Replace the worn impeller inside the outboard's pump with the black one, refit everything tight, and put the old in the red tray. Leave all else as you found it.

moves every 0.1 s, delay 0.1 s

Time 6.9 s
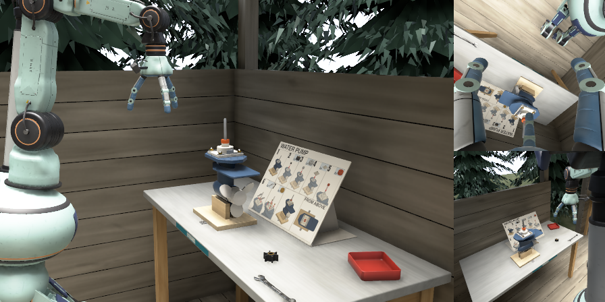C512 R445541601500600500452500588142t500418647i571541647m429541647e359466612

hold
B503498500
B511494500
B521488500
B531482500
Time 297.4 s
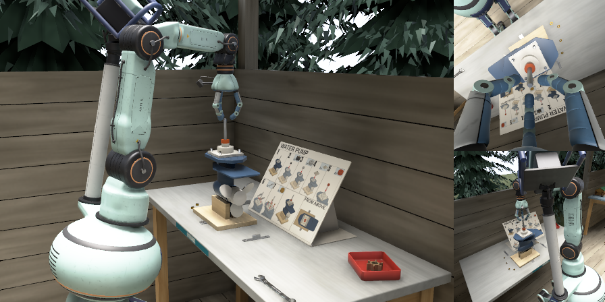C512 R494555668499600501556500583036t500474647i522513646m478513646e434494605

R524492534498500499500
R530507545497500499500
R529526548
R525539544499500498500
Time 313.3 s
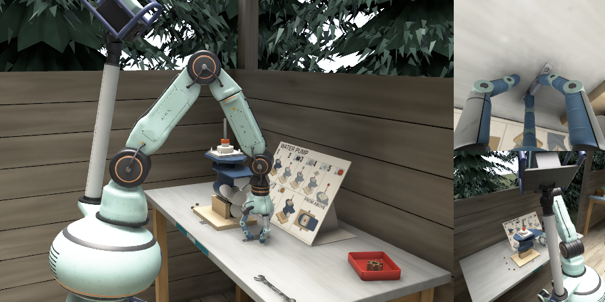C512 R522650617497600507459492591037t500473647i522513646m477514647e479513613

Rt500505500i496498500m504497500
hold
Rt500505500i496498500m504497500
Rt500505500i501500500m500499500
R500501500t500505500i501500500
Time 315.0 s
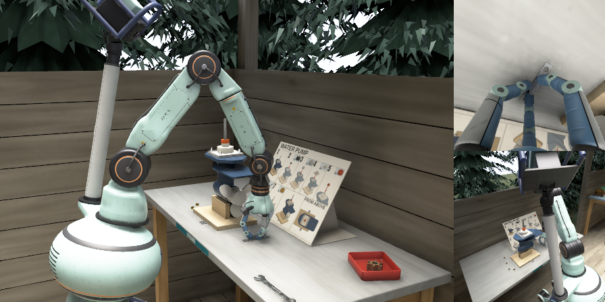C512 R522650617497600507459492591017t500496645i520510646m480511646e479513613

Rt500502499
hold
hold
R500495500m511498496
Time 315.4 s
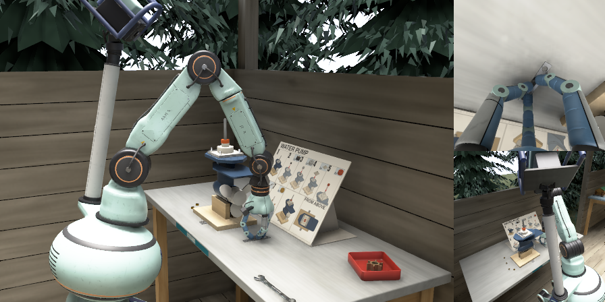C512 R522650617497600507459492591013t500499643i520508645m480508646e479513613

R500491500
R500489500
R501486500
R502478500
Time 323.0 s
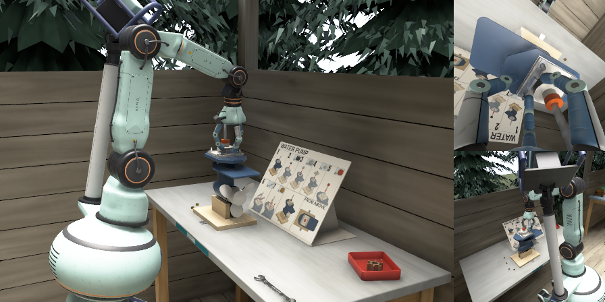C512 R499582658496599511456488589044t500470646i526514647m474514646e432494606

R490490496494532500500m499501500
R485493493493537500500
R483495492494533499500
R485498493496523499500
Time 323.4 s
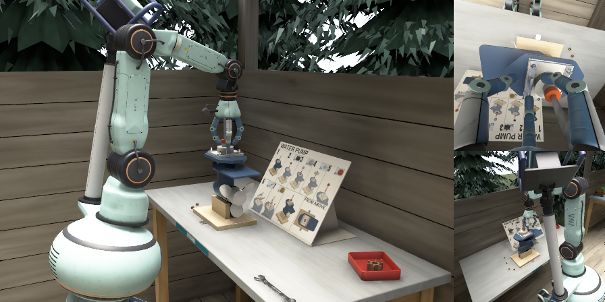C512 R495578656498600504498496600045t500470646i527515647m473515646e428493603

R489500495498513500500
R495500497499505500500
R499500499
hold
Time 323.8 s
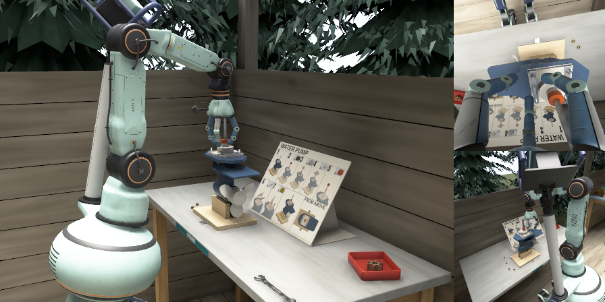C512 R491577653500600500521500598046t500470646i527516647m473515646e425493600

hold
Rt500497501i502501501m498502501
Rt500485504i513507503m487508504
Rt500467504i529516503m472516504
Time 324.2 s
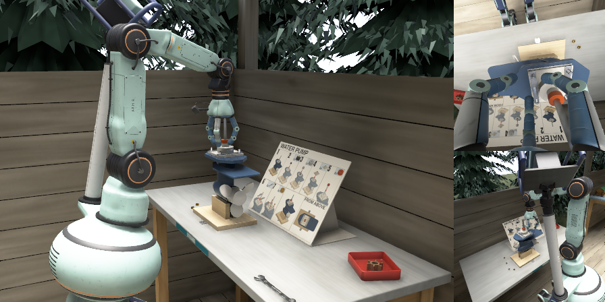C512 R491577653500600500520500598049t500468647i528516647m472516647e425493600

Rt500459501i537521500m466520501
Rt500464496i531518496m468518496
Rt500480496i519511496
Rt500491497
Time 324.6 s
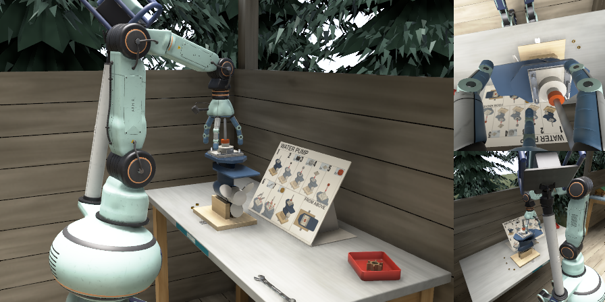C512 R491577653500600500520500598137t500422648i566538648m435538649e425493600

hold
hold
R496499499t500513500i490494500m510494500
R491499498i489494500
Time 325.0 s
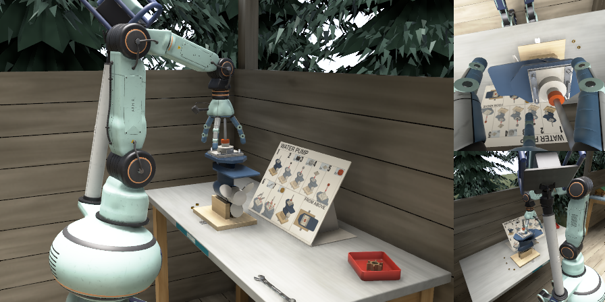C512 R490577653500600500520500598142t500418647i571541647m429540647e425493600

R486498496t500511499i491495499m510495499
R482498495t500507499i492495499m509495499
R477499495t500505500i491495500m510495500
R473500496t500505500i490494500m511494500
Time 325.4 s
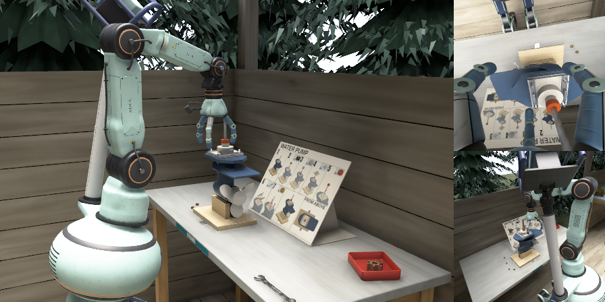C512 R484576652500600500520500598115t500434646i557533647m444532646e421493595

R469503499t500505500i489494500m511494500
R467507501t500507500i490494500m510494500
R467511504t500508500i490494500m511494499
R468514507t500509500i490494496m510494495
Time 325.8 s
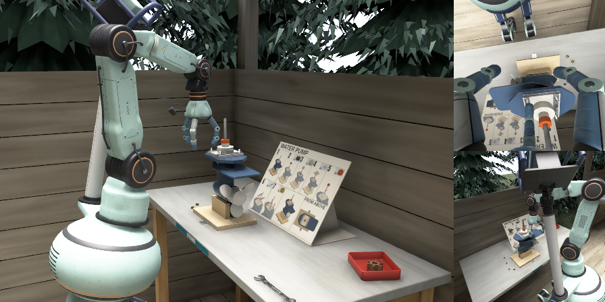C512 R470578651501600500520500598091t500441647i545525647m456525646e417495586

R470516511t500509500i489494493m510494491
R474518513t500509500i489494488m512493488
R475521515t500510498i489494490m510494491
R477523516t500512492i490495493m510494495
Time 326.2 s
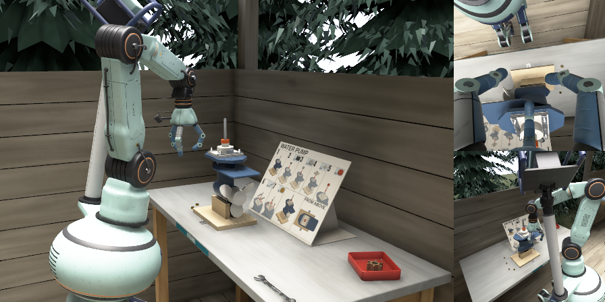C512 R457586656501600500521500598061t500452647i530517637m471517636e423496580

R481524517t500512489i491495497m509495498
R484526519t500512489i494497499m505497499
R487527520t500510493i495497499m505497499
R489527520t500508497i496497500m504498500
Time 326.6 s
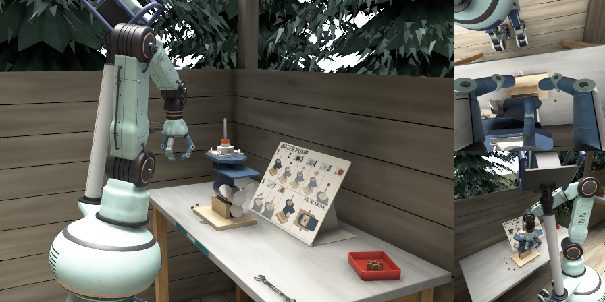C512 R448598665500600499520501598035t500470634i520512633m480511632e433495590

R492527521t500506499i496498500
R494528521t500505500
R497529521t500504500
R500529521t500503499i499499499m502499499
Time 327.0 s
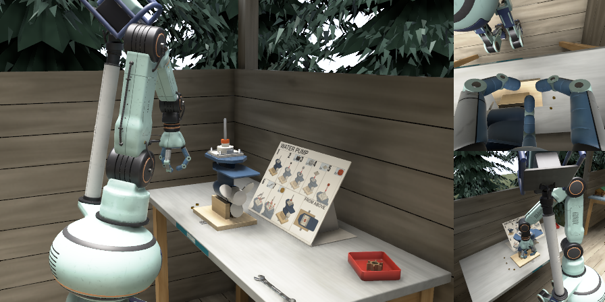C512 R445609673500600499520501598026t500476633i517510633m483510633e437494601

R502529521t500504498i496497497m504497497
R504528520t500501500i499499500m501499500
R506529520t500502500i497498499m502499499
R508529521t500501501i502501502m498502502
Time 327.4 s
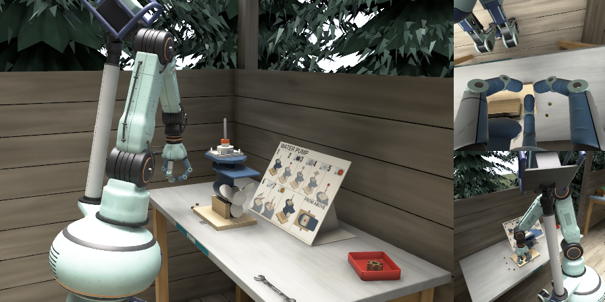C512 R446622682500600499521501598020t500479632i515508631m486508631e441497619

R510528520
R512527519
R513526518
R515526518m499500500
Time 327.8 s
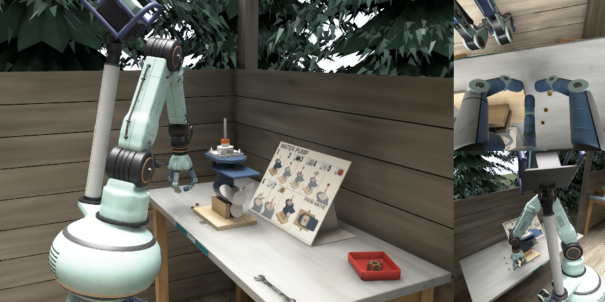C512 R451636691500600499521501598022t500481632i516509633m484510633e446504639

R515525516
R514522514
R512517511
R510514510
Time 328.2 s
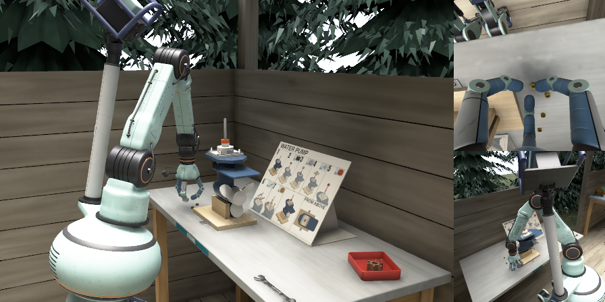C512 R457645697500600499520501598022t500481632i516509633m484510633e450510647

R508510507
R505507505
R502503503
R501501501
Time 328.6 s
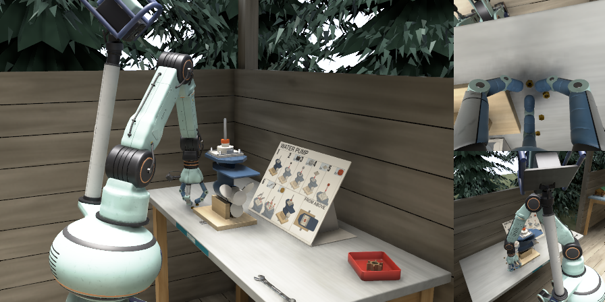C512 R460649700500600500521500598022t500481632i516509633m484510633e452514652

hold
hold
hold
R501506500500507500500
R502511500500513500500
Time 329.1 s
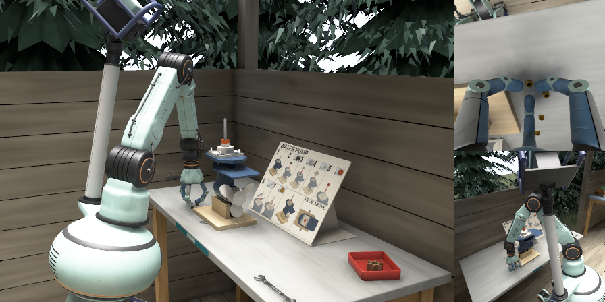C512 R460649700500600500522500598022t500481632i516509633m484510633e453514652

R502514500500510500500
R501513500500504500500
R500508500
R500503500500501500500
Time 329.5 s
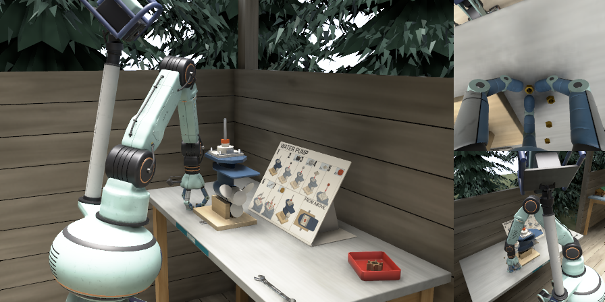C512 R461654700500600500533500594021t500481632i516509632m484509632e454517655

Ri501501501
hold
Rt500505501i496499501m504498501
hold
Ri496498501
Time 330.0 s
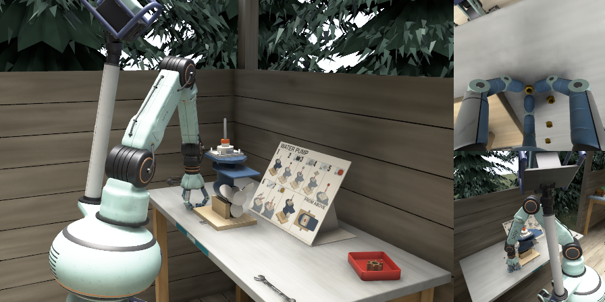C512 R461654700500600500534500594020t500482632i516508632m484509632e454517656

Rt500504500i496498500m504498500
Rt500504500i496498500m504498500
Rt500501500i498499500m504498500
Rt500500499i498499498m502499498
R499503499t500503498i494497496m505497496
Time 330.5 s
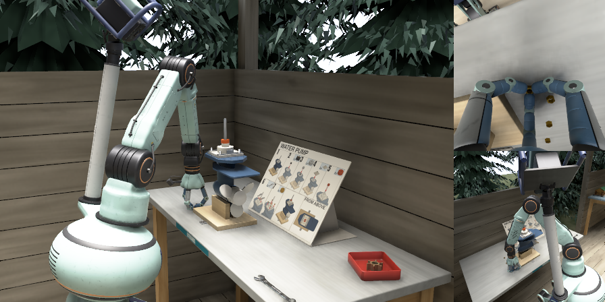C512 R461654701500600500534500594010t500487632i511506632m489506633e454517656

R499502499t500505496i491495494m508496494
R500497499i492495495
R500492499
R500489500i493496495
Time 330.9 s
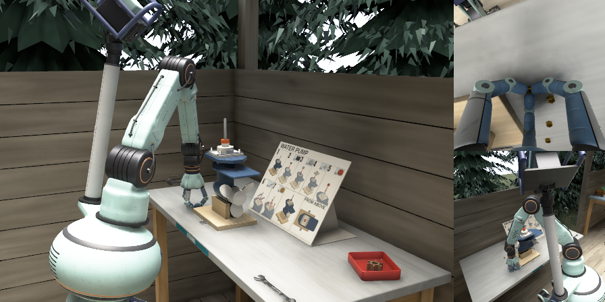C512 R461654700500600500534500594008t500488631i510506631m489506631e454517655

R498487500
R492481497
R485474492
R478462488500501500500
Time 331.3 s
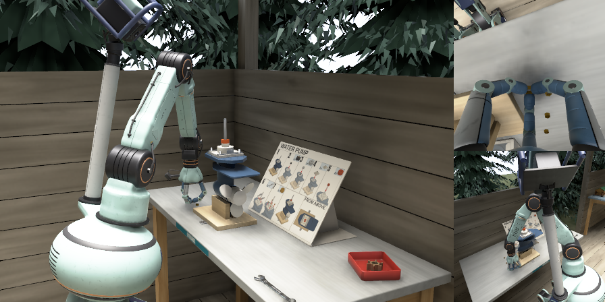C512 R457645699500600500534500594008t500488631i510506631m489506631e450511648

R473452483500502500500
R475447478500503500500
R480444474499505501500
R488444469499506501500
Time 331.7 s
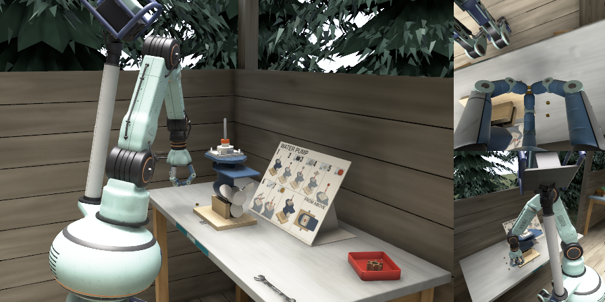C512 R448625691501600501538499593008t500488631i510506631m489506631e444501633

R497446465499506501500
R509449462499506501500
R520453461499506501500
R532460462499504500500
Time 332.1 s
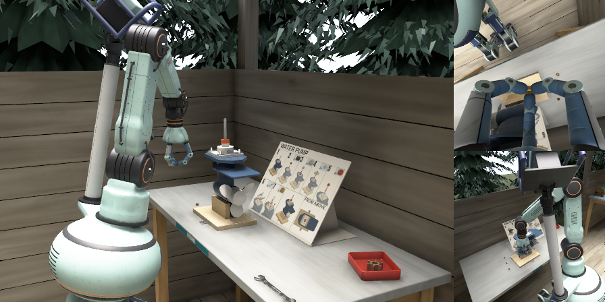C512 R449602676500600501546499589008t500488631i510506631m489506631e437494604

R541466465
R550472468498501500500
R555477473
R555483481
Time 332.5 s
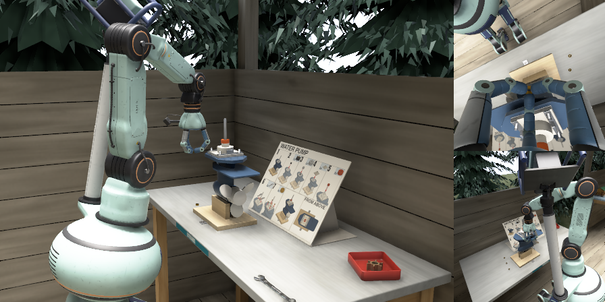C512 R468588661499600501548500588008t500488631i510506631m489506631e427494591

R553487486
R542491491
R530495496
R516498498
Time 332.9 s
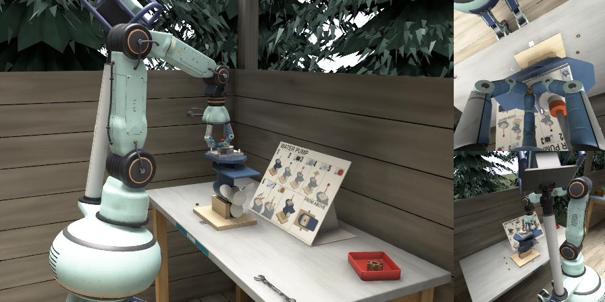C512 R488583656499600500548500588008t500488631i510506631m489506631e426493599

hold
hold
hold
hold
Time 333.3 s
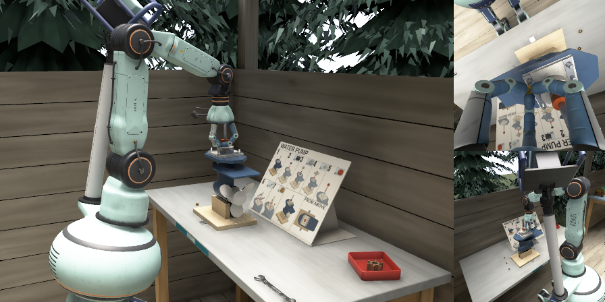C512 R490583655499600500548500588008t500488631i510506631m489506631e427493601

R499504500
R499508500
R499507501
R500504501
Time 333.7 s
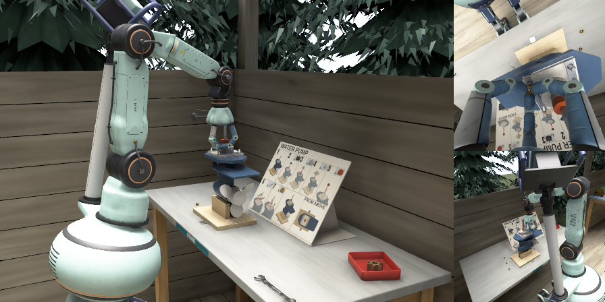C512 R490585656500600500548500588008t500488631i510506631m489506631e428493602

R500503500t500504498i493495495m507495496
R500503500
R500503500
R500503500
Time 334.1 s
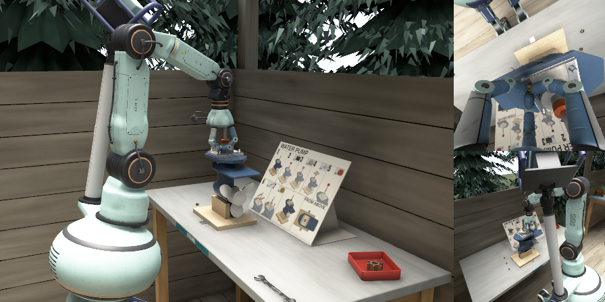C512 R490586656500600500548500588008t500487632i510505631m490505632e428493602

R500504500
R500505500
hold
Rt500505497i493496495m507496495
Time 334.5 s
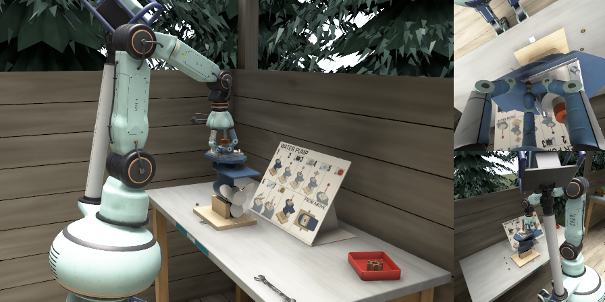C512 R490588656500600500548500588008t500487632i510505631m489505632e429493602

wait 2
Rt500502498i496498497m504498497
Rt500499500i500499500m501500500
Rt500498500i502501500m498501500
Rt500495500i504502500m496502500
Rt500494500i506504500m494503500
R500501500t500496501i505503501m495503501
hold
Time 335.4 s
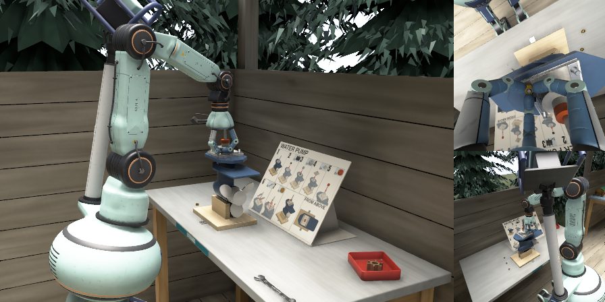C512 R490588656500600500548500588016t500483631i513507631m486507632e429493602

Ri501501501
R500499500m500501500
R500497500
R500496500
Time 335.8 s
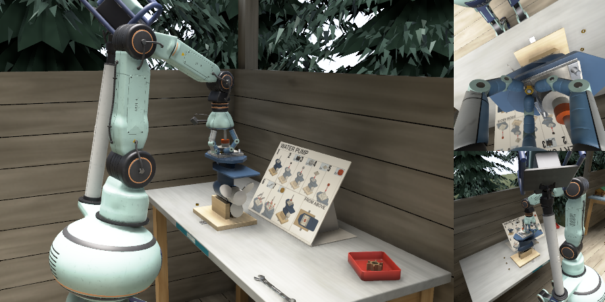C512 R490588656500600500548500588022t500481633i516509632m483509633e429493602

R500498500
hold
hold
R500492500
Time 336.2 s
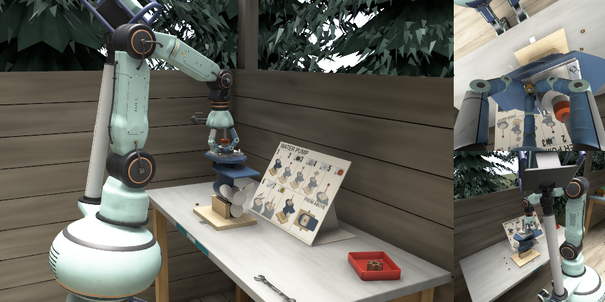C512 R490587656500600500548500588022t500481633i516509632m484510632e428493602

R498485501500501500500
R485486505500507500500
R471490511500514500500
R461495518500522500500
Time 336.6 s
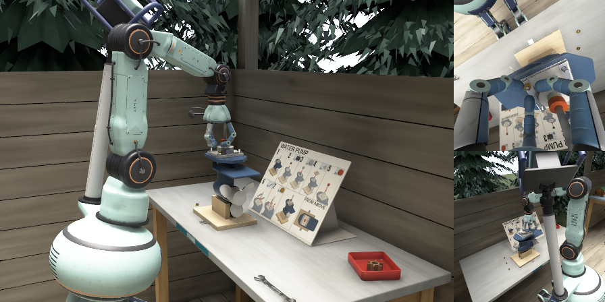C512 R486582657500600500554500584022t500481633i516509632m484510632e427493600

R457499524501529500500
R461505528501533500500
R467511530501536501500
R473519534501539501500
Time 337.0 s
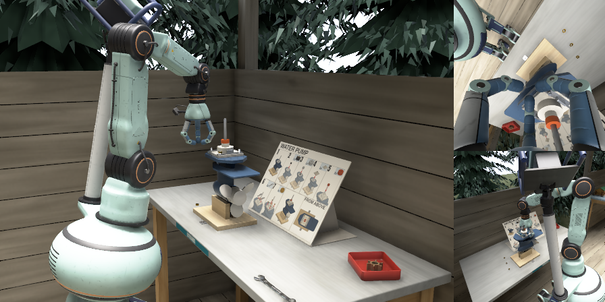C512 R468582668501600500585499552022t500481633i516509632m484510632e428494593

R479527536501542501500
R485536540501545501500
R492543542501547500500
R501549542501546500500
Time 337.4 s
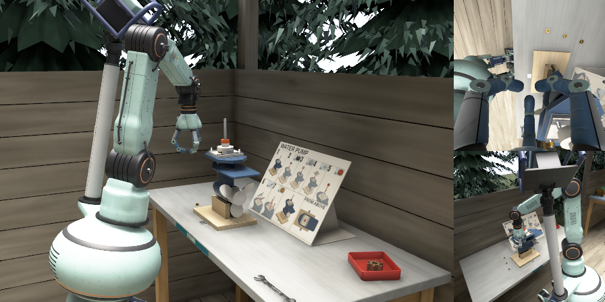C512 R460595684500600499600500490022t500481633i516509633m484510632e437494605

R509553540501543500500
R516555536502539500500
R521555534502535500500
R526554530501530499500
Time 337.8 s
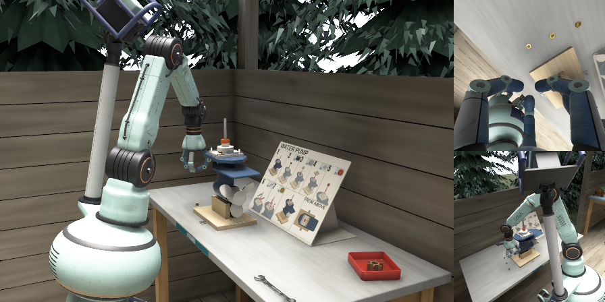C512 R464618700500600499575500434022t500481633i516509633m483510632e446501631

R530555528501527499500
R532552524502522499500
R531547519501518499500
R524535514501512499500
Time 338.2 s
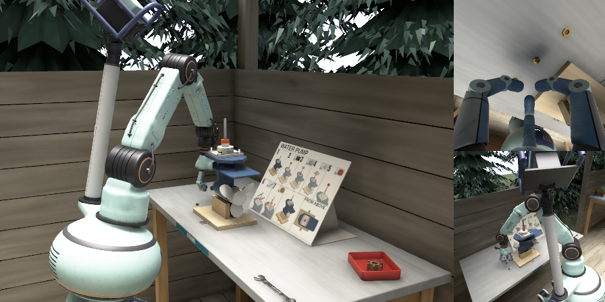C512 R476640712500600499546499411022t500481633i516509633m483510632e456515651

R517524509501508499500
R510512504
R504505501
R501501500501500500500
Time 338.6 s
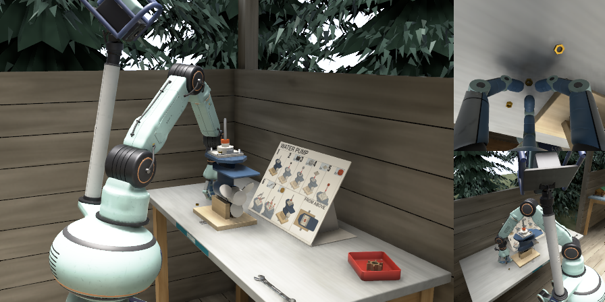C512 R482649715500600500537500407022t500481633i516509633m483510632e461523659

hold
R500500500
hold
hold
R499507500
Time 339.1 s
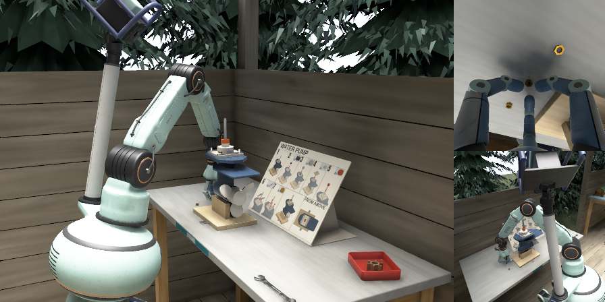C512 R482649715500600500537500407022t500481633i516509633m483510632e461523659

R498513500499501500500
R499514500
R500512500
hold
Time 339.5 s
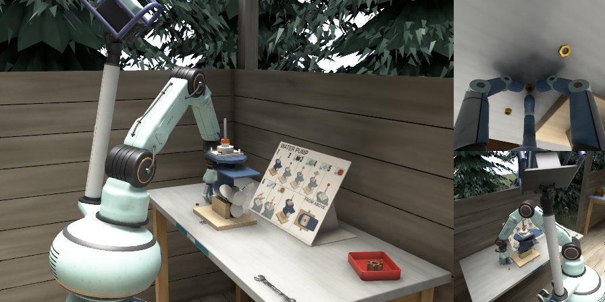C512 R482654715500600499536499407022t500481633i516509633m483510632e462526661

hold
Rt500504501i496498501m504498501
hold
Rt500504500i496498500
R500503500t500504500i496498500m504497500
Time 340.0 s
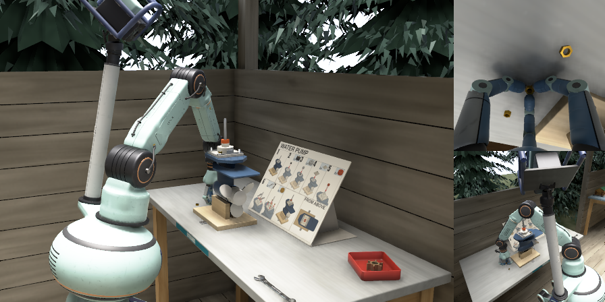C512 R482654715500600500536500407016t500484632i514508633m486508633e462526661

Rt500504500i496498500m504497500
Rt500501500i498499500m502499500
Rt500500499i497498498m502499498
Rt500503497i494496495m506497495
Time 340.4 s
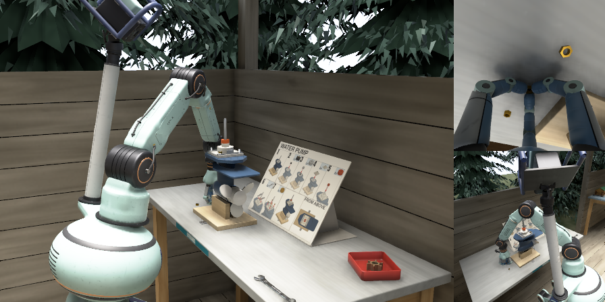C512 R482654715500600500536500407010t500487632i511506632m489507632e462526661

R500502500t500505496i492495494m508495494
R500497500t500505497
R500492500m507496496
R499489500
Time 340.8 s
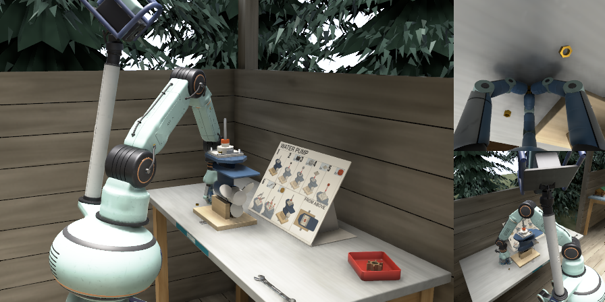C512 R482654716500600500536499407008t500488631i510506631m489506631e462526661

R500487500
R504480502
R507471504
R511459506
